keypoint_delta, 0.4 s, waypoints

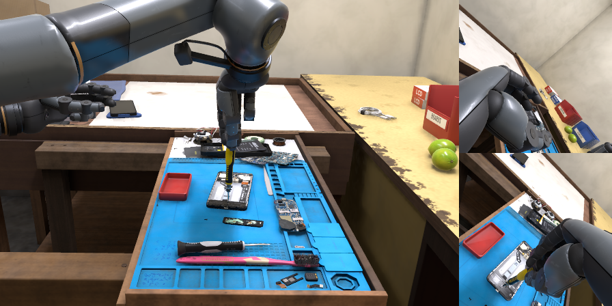R 8 227 659, 3 100 1, -9 -1 100, 3, tips 16 36 123, 24 57 124, 6 54 124, -14 43 56. L -222 193 743, 100 2 -5, -6 5 -100, 43, tips 17 -17 124, 26 -76 125, 6 -76 125, -13 -40 67. Camera 353, 1 36 93, 100 -3 0

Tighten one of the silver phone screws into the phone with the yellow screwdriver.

R502503503488501503516501486t501511496i500493497m500495498r500500500 L500500499t500500500i500500500m500500500r500500500
